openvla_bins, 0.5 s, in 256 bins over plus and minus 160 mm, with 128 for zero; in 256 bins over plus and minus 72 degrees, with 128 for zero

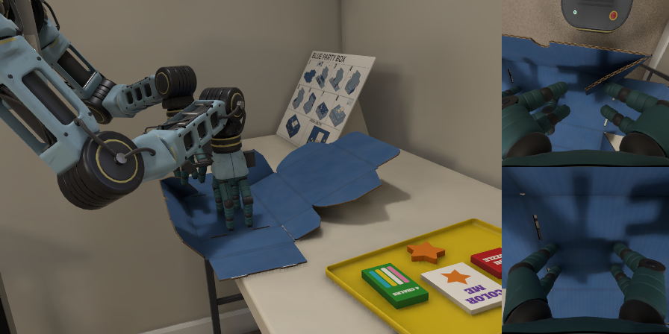R -34 93 959, 9 95 30, -27 -27 93, 77, tips 19 -47 131, 19 47 131, -19 47 131, -19 -46 131. L -131 37 1036, 12 98 17, -35 -11 93, 41, tips 19 29 113, 19 -29 113, -19 -29 113, -19 29 113. Base. Camera 389, -9 -95 -30

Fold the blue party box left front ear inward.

128 128 128 128 128 128 176 128 128 128 128 128 128 128 128 128 128 128 128 127 72 170 121 117 125 94 128 128 128 128 128 128 128 128 128 128 128 128 128 128 128
